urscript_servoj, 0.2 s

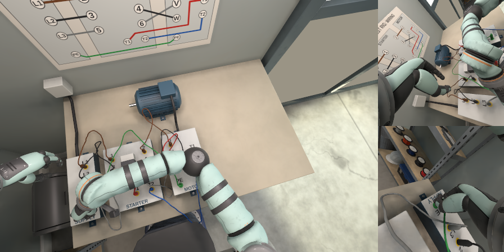R joints 101 9 -63 87 112 -75 9, 348 224 78, 0 0 -100, -31 95 0, 0, tips 29 55 85, 17 35 53, 4 33 53. L joints 99 85 -40 108 146 -101 35, 460 212 298, 0 0 -100, -62 79 0, 10, tips 13 -23 104, 13 -55 106, 6 -37 62. Torso joints 160. Base. Camera 330 -72 781, 30 -14 -94, -27 -96 6
servoj([1.7565, 0.1576, -1.1009, 1.5265, 1.9480, -1.3168, 0.1637]) # right
rq_move(255) # right
set_thumb([0.029, 0.055, 0.085]) # right
set_index([0.017, 0.035, 0.053]) # right
set_middle([0.004, 0.033, 0.053]) # right
servoj([1.7287, 1.4865, -0.7026, 1.8772, 2.5486, -1.7555, 0.6192]) # left
rq_move(222) # left
set_thumb([0.013, -0.023, 0.104]) # left
set_index([0.013, -0.055, 0.106]) # left
set_middle([0.006, -0.037, 0.062]) # left
set_torso([0.160])
set_base([0.000, 0.000, 0.0000])

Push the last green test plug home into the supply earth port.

servoj([1.7467, 0.1501, -1.1112, 1.5213, 1.9363, -1.3119, 0.1584]) # right
set_index([0.017, 0.035, 0.054]) # right
set_middle([0.004, 0.034, 0.054]) # right
servoj([1.7279, 1.4871, -0.7022, 1.8750, 2.5494, -1.7561, 0.6171]) # left
rq_move(223) # left
set_index([0.013, -0.055, 0.105]) # left
set_base([0.000, 0.000, 0.0004])
